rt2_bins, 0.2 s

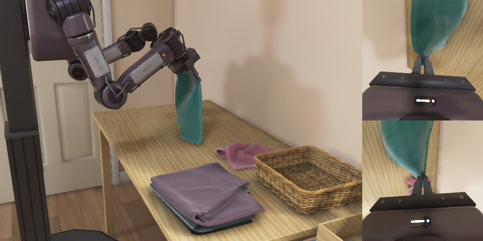R 560 -114 283, 57 0 -82, 82 1 57, 5. L 560 118 284, 57 1 -82, -82 0 -57, 7. Base. Camera -92 -1454 623, 38 87 -33, 92 -40 1

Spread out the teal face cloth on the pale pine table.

0 136 126 143 129 121 127 249 137 128 142 128 121 128 243 128 128 128
